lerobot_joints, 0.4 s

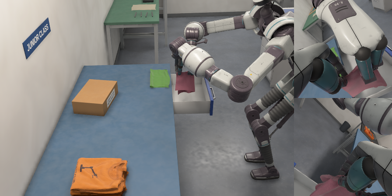R joints 101 28 -70 113 78 -64 -16, 622 136 958, 18 7 -98, -4 100 7, 0, tips 21 47 153, 28 66 154, 6 69 154. L joints 93 45 -52 102 95 -83 -39, 698 138 960, 1 4 -100, -3 100 4, 0, tips 21 -51 151, 29 -68 154, 6 -65 152. Torso joints 393. Base. Camera 835 2038 1892, 4 -86 -51, -100 -2 -4
{"right_j1.pos": 100.6, "right_j2.pos": 28.2, "right_j3.pos": -69.9, "right_j4.pos": 112.7, "right_j5.pos": 77.5, "right_j6.pos": -64.0, "right_j7.pos": -15.7, "right_grip.pos": 0, "right_thumb_x.pos": 20.7, "right_thumb_y.pos": 47.0, "right_thumb_z.pos": 152.6, "right_index_x.pos": 28.2, "right_index_y.pos": 65.7, "right_index_z.pos": 154.2, "right_middle_x.pos": 5.6, "right_middle_y.pos": 68.6, "right_middle_z.pos": 154.5, "left_j1.pos": 92.5, "left_j2.pos": 45.1, "left_j3.pos": -52.4, "left_j4.pos": 101.9, "left_j5.pos": 95.5, "left_j6.pos": -82.5, "left_j7.pos": -38.6, "left_grip.pos": 0, "left_thumb_x.pos": 21.4, "left_thumb_y.pos": -51.3, "left_thumb_z.pos": 151.0, "left_index_x.pos": 29.1, "left_index_y.pos": -68.4, "left_index_z.pos": 153.7, "left_middle_x.pos": 6.4, "left_middle_y.pos": -64.8, "left_middle_z.pos": 152.2, "t1.pos": 393.2, "forward.pos": 0.0, "left.pos": 0.0, "turn_left.pos": 0.0}

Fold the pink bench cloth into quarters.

{"right_j1.pos": 95.3, "right_j2.pos": 33.2, "right_j3.pos": -71.0, "right_j4.pos": 119.0, "right_j5.pos": 72.9, "right_j6.pos": -59.0, "right_j7.pos": -13.2, "right_grip.pos": 0, "right_thumb_x.pos": 22.5, "right_thumb_y.pos": 58.4, "right_thumb_z.pos": 149.2, "right_index_x.pos": 29.3, "right_index_y.pos": 58.2, "right_index_z.pos": 151.8, "right_middle_x.pos": 5.7, "right_middle_y.pos": 63.7, "right_middle_z.pos": 152.5, "left_j1.pos": 89.8, "left_j2.pos": 45.0, "left_j3.pos": -55.0, "left_j4.pos": 107.0, "left_j5.pos": 91.4, "left_j6.pos": -81.1, "left_j7.pos": -35.5, "left_grip.pos": 0, "left_thumb_x.pos": 24.2, "left_thumb_y.pos": -70.3, "left_thumb_z.pos": 143.0, "left_index_x.pos": 28.8, "left_index_y.pos": -53.3, "left_index_z.pos": 147.6, "left_middle_x.pos": 6.6, "left_middle_y.pos": -61.2, "left_middle_z.pos": 150.4, "t1.pos": 393.5, "forward.pos": 0.0, "left.pos": 0.0, "turn_left.pos": 0.0}
